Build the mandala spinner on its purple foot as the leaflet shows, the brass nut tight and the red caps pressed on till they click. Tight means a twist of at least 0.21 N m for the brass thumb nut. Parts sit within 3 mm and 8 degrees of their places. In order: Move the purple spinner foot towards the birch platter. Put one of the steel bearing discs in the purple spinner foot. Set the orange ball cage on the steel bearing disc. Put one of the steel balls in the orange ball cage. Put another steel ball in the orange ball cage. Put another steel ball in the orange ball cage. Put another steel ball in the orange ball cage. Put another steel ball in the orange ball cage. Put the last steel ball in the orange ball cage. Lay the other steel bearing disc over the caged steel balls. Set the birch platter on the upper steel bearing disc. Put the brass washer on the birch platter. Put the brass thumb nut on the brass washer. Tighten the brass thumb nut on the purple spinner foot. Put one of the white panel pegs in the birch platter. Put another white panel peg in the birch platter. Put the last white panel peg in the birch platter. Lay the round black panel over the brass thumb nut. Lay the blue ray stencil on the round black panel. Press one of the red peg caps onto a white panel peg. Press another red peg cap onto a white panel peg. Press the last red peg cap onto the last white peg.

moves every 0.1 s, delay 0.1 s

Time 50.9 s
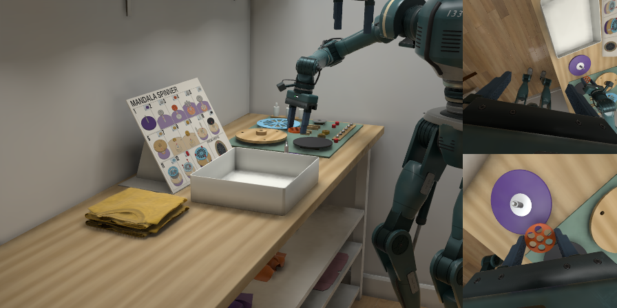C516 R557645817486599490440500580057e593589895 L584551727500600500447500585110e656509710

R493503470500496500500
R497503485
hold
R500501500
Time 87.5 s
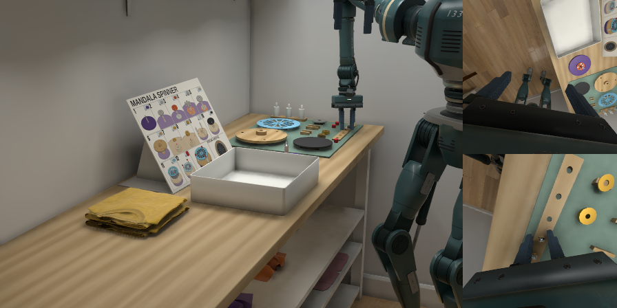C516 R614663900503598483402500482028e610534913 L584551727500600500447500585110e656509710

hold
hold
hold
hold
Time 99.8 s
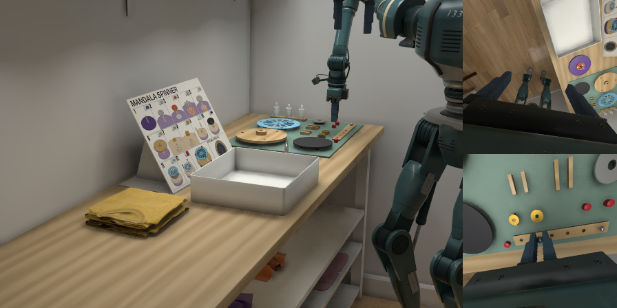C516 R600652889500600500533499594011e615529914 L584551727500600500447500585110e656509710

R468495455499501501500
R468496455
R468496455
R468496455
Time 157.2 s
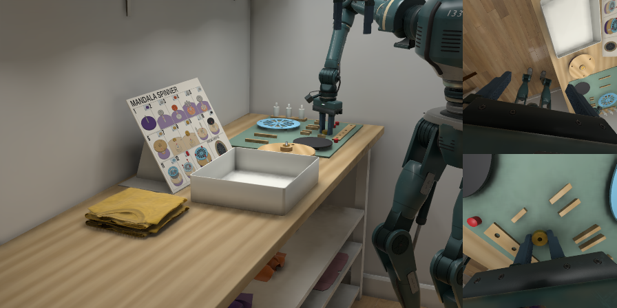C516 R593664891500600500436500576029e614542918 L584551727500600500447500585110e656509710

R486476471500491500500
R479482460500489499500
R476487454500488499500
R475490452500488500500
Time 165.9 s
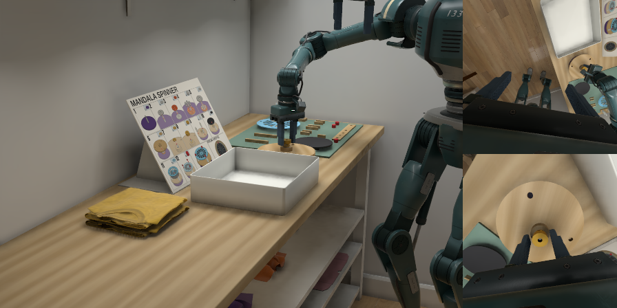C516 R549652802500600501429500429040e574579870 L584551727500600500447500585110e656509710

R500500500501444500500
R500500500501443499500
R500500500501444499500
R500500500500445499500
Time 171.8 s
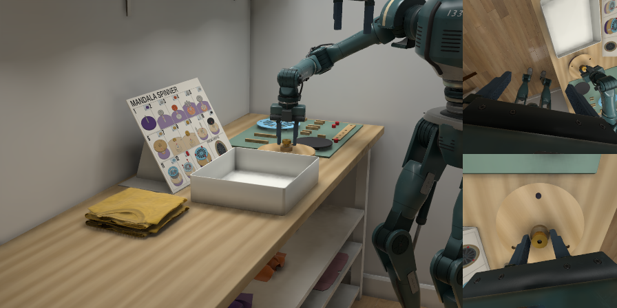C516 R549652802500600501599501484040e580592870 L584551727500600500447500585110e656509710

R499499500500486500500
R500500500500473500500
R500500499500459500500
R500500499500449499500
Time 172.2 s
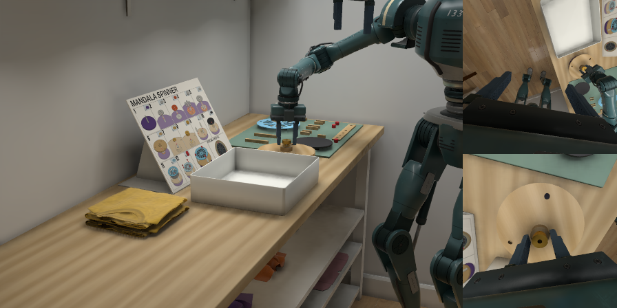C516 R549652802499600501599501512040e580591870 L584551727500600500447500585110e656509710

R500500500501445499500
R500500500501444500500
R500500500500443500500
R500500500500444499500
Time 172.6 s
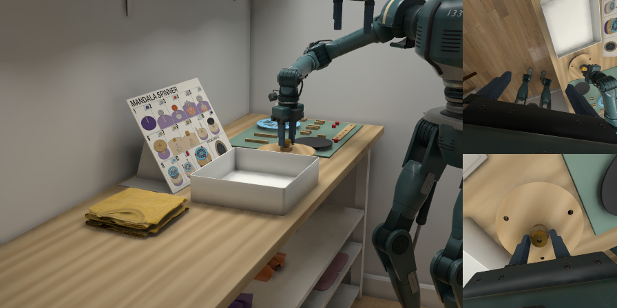C516 R549652802499600501559500580040e578588870 L584551727500600500447500585110e656509710

R500500500501445499500
R500499500501444499500
R500500500500443499500
R500500500500443499500
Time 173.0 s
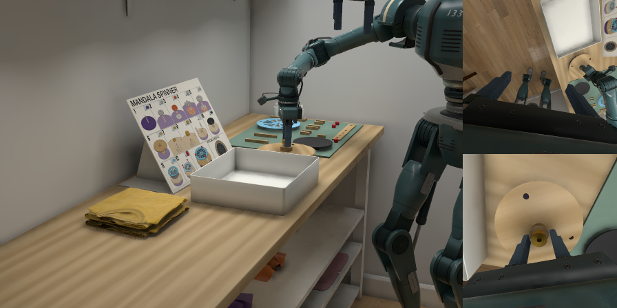C516 R549652802500600501492499600040e577586870 L584551727500600500447500585110e656509710

R500500500500444500500e496491500
R499499500500445500500
R500500500501445499500
R500500500501444499500
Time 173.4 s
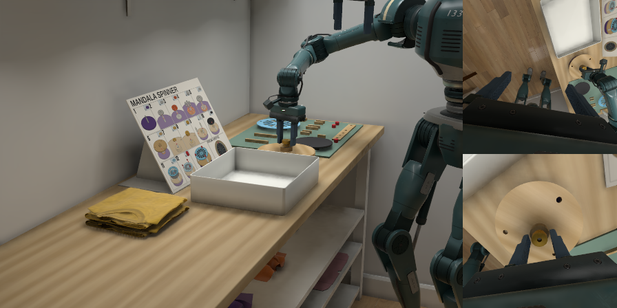C516 R549652802500600500415500553040e576582870 L584551727500600500447500585110e656509710

R500500499500443499500
R500500500500444499500
R500500500500444500500
R500500500500444500500
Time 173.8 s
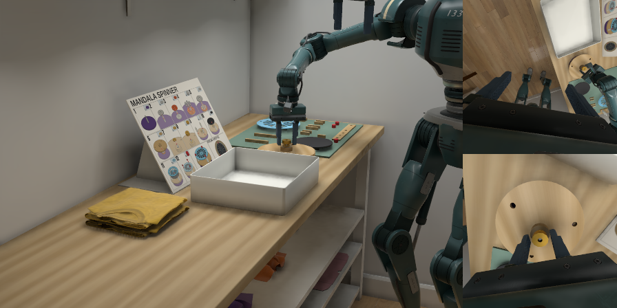C516 R549652802500600501404500473040e575580870 L584551727500600500447500585110e656509710

R500500500501444499500
R500500500501444499500
R500499500501444500500
R500500500500444500500
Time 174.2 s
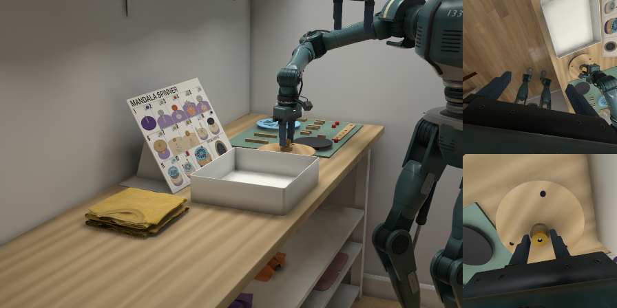C516 R549652802500600501454501411040e574579870 L584551727500600500447500585110e656509710

R500500500500444499500
R500500500501444499500
R500500500501444500500
R500500499501445500500
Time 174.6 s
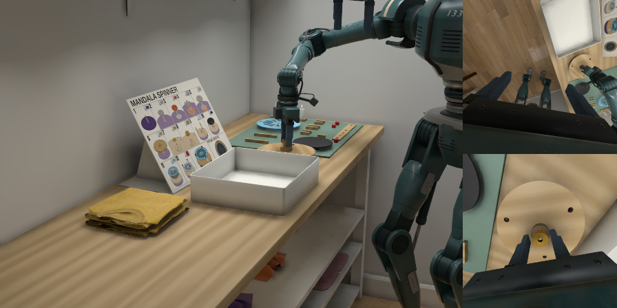C516 R549652802499600501534501406040e573577870 L584551727500600500447500585110e656509710

R499500500501453499500
R500500500501463499500
R500500500500479500500
hold
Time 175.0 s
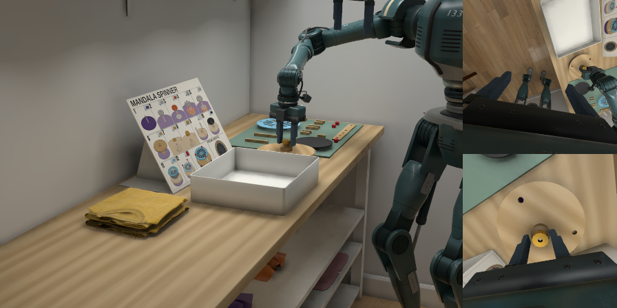C516 R549652802499600501583501444040e573576869 L584551727500600500447500585110e656509710

R500500500
hold
R500500500500500500460
hold
hold
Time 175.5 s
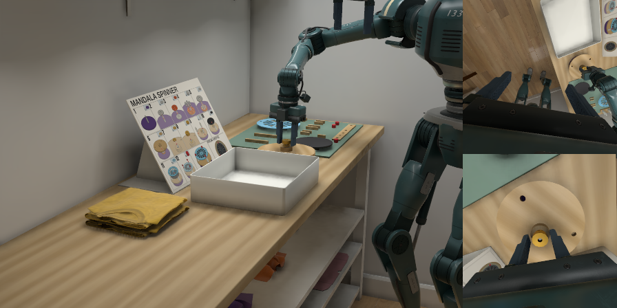C516 R549652802499600501584501446040e573575870 L584551727500600500447500585110e656509710

hold
hold
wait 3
R500500500500502500500
R500500500500514500500
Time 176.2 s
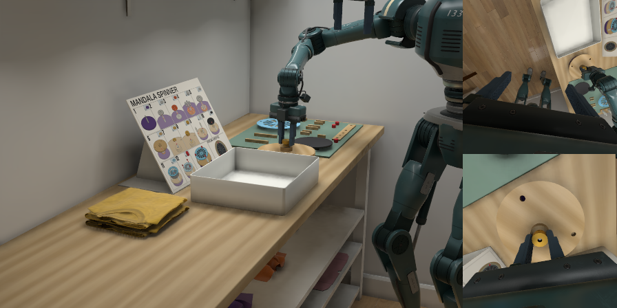C516 R549652802499600501584501446028e573575870 L584551727500600500447500585110e656509710

R500500500500528500500e499499498
R500500500500542500500
R500500500499551500500
R500500500499555501500
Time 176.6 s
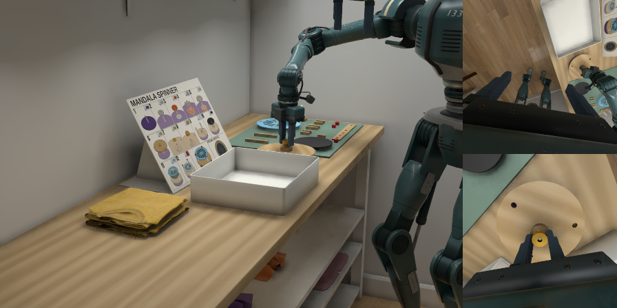C516 R549652802500600501558501419028e573575869 L584551727500600500447500585110e656509710

R500500501500556501500
R500500501500556501500
R500500501500556501500
R500500500499556501500
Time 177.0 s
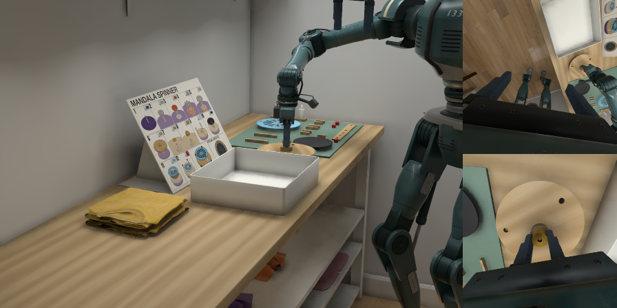C516 R549652802500600501491501400028e574577870 L584551727500600500447500585110e656509710

R500500500499556501500
R500501500499557501500
R500501501499556501500
R500501501499556501500
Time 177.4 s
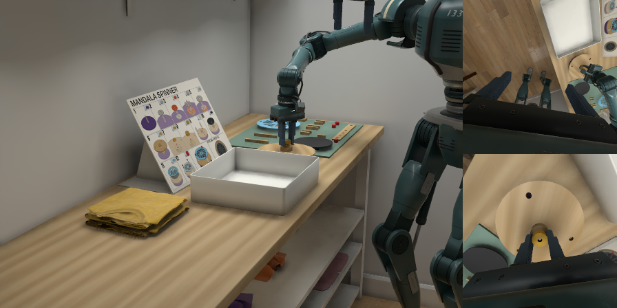C516 R549652802500600501415500448028e574580870 L584551727500600500447500585110e656509710

R500501501499556501500
R500501501499556501500e501502501
R500501501500556501500
R500501501500557501500
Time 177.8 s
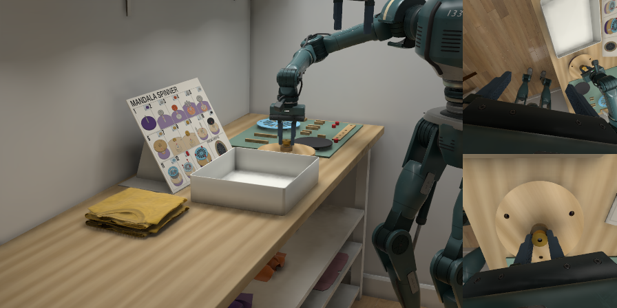C516 R549652801500600500404500527028e575582870 L584551727500600500447500585110e656509710

R500501501500557501500
R500501501500556501500
R500501501500556501500
R500501501500557501500
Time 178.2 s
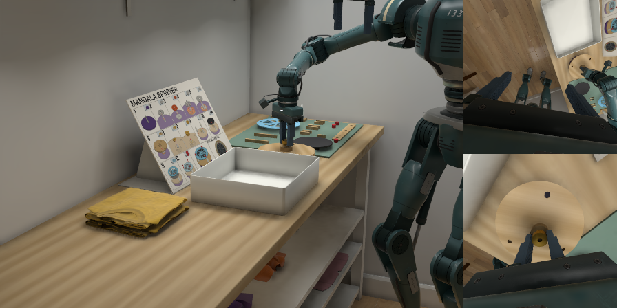C516 R549652801500600500454500589028e576584870 L584551727500600500447500585110e656509710

R500501501500557501500
R500501501500557501500
R500501501500556501500
R500501501500556501500
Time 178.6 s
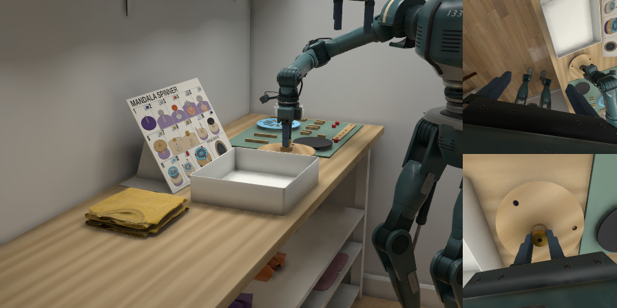C516 R549652801500600500525500597028e577587870 L584551727500600500447500585110e656509710

R500501501500557501500
R500501501500557501500
R500501501500554501500
R500501501499547501500e502504501
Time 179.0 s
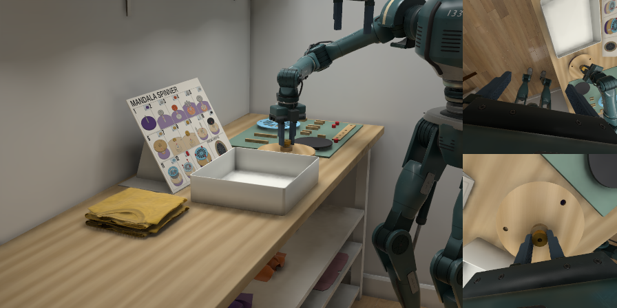C516 R549652801499600501588500547028e579590870 L584551727500600500447500585110e656509710

R500501502499537501500
R501501502500520501500
R501501502501507500500
hold
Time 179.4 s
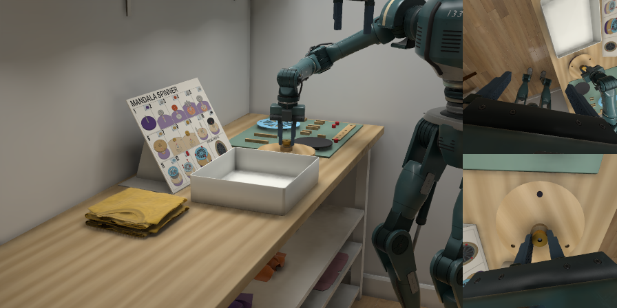C516 R548652801500600500599500486028e580592870 L584551727500600500447500585110e656509710

hold
R501501502501500500512
hold
hold
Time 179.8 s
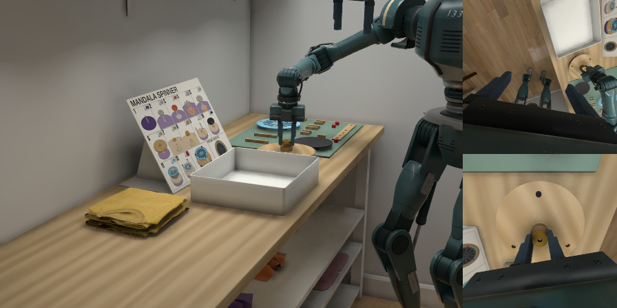C516 R548652801500600500599500484028e580592870 L584551727500600500447500585110e656509710

R500500499
R499500499500497500500
R499500499500486500500
R500499500500472500500
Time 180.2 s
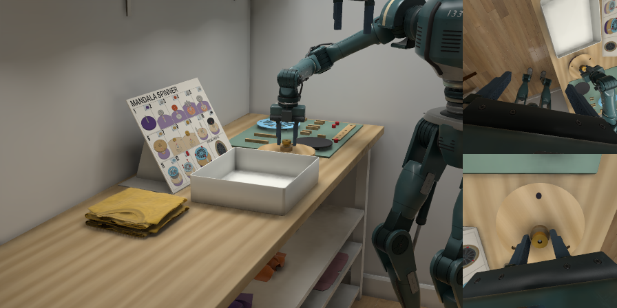C516 R549652802500600501599501484040e580592870 L584551727500600500447500585110e656509710

R500499500500458500500
R500500500500449499500
R500500499500445499500
R500500499500444499500
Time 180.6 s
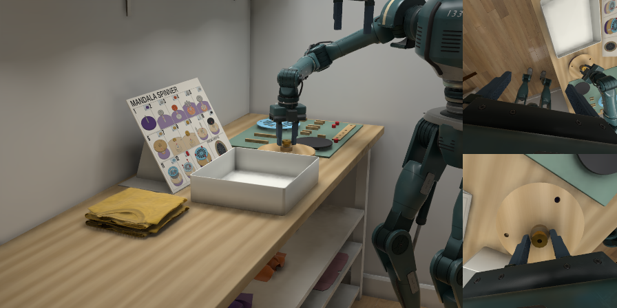C516 R549652802499600501591500541040e579589870 L584551727500600500447500585110e656509710

R500500500500444500500
R500500500500444500500
R500499500501444500500
R500500500501444499500
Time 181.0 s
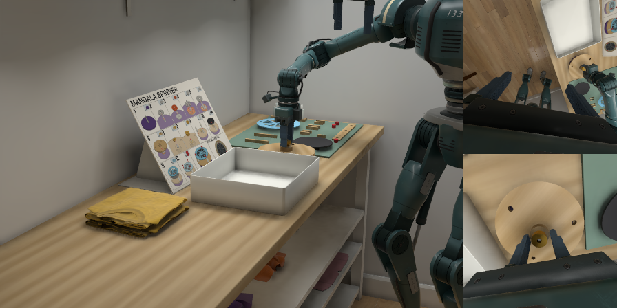C516 R549652802499600500532500595040e577587870 L584551727500600500447500585110e656509710

R499500500500443499500
R500500500500443499500
R500500500501444500500
R500500500501444500500
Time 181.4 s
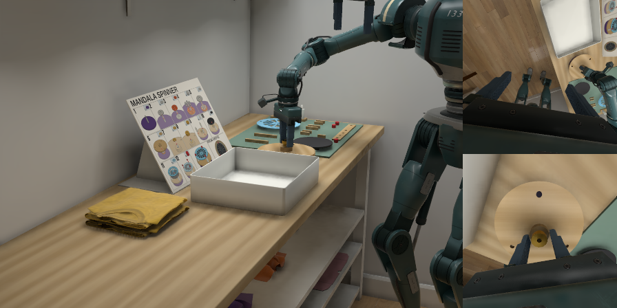C516 R549652802500600500452500588040e576584870 L584551727500600500447500585110e656509710

R500500500500444499500
R500499500500444499500
R500500500501444499500
R500500500501444500500e497491500
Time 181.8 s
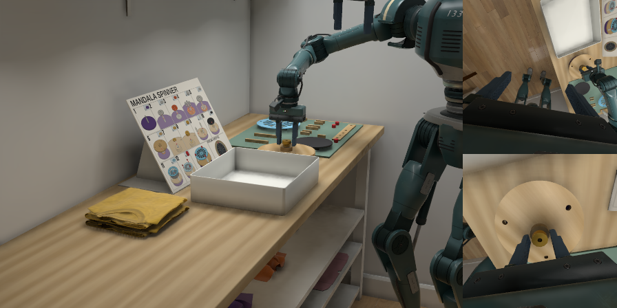C516 R549652802500600500403500524040e575582870 L584551727500600500447500585110e656509710

R500500500500444499500
R500500500500443499500
R500500500501444499500
R500500500501444500500
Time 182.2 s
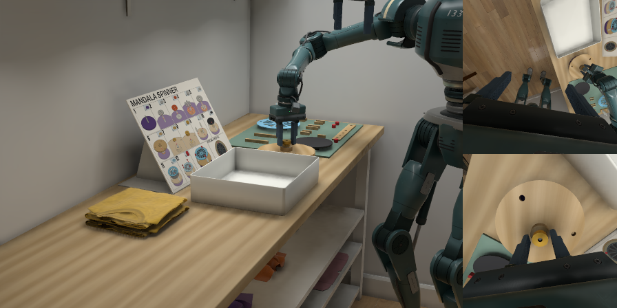C516 R549652802500600501411500454040e574579870 L584551727500600500447500585110e656509710

R500500499500444499500
R500500500500444499500
R500499500501444499500
R500500500501444500500
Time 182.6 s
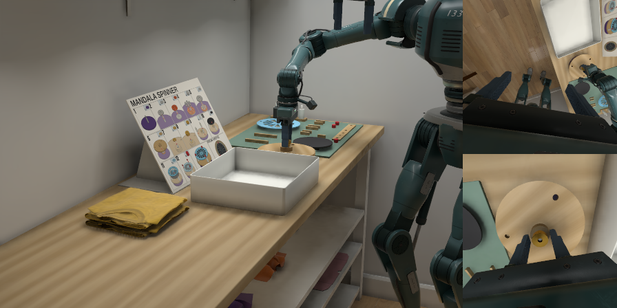C516 R549652802500600501483501401040e574577870 L584551727500600500447500585110e656509710

R500500500501443500500
R499500500500445499500
R500500500500453499500
R500500500501464500500
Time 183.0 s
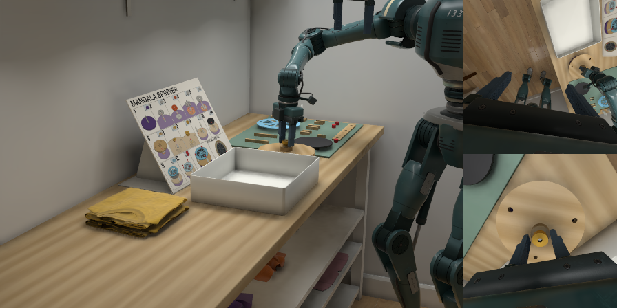C516 R549652802499600501561501421040e573576869 L584551727500600500447500585110e656509710

R500500500501479500500
hold
R500500500
hold
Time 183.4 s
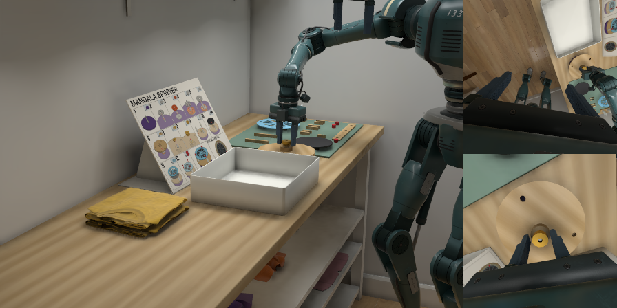C516 R549652802500600501584501446040e573575869 L584551727500600500447500585110e656509710

R500500500500500500460
hold
R500500500
hold
